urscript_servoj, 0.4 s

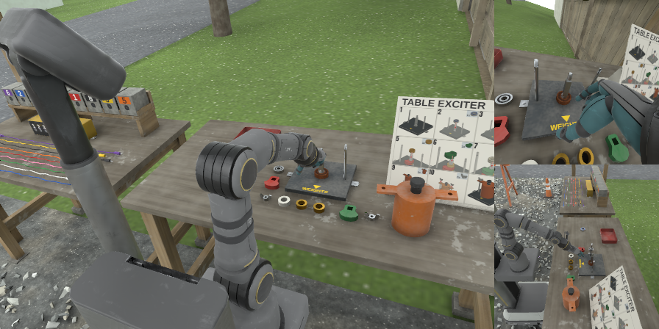R joints 9 -3 4 122 1 17 39, 508 -11 931, 27 37 -89, 81 -59 0, 41, tips 13 2 105, 13 76 105, 5 36 62. Torso joints 428. Base. Camera -332 -270 1532, 73 41 -54, 41 -90 -13
servoj([0.1567, -0.0604, 0.0650, 2.1309, 0.0228, 0.2959, 0.6832])
rq_move(124)
set_thumb([0.013, 0.002, 0.105])
set_index([0.013, 0.076, 0.105])
set_middle([0.005, 0.036, 0.062])
set_torso([0.428])
set_base([0.000, 0.000, 0.0000])

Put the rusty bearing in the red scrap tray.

servoj([0.0908, 0.1959, -0.0156, 1.6944, 0.0343, 0.4727, 0.6646])
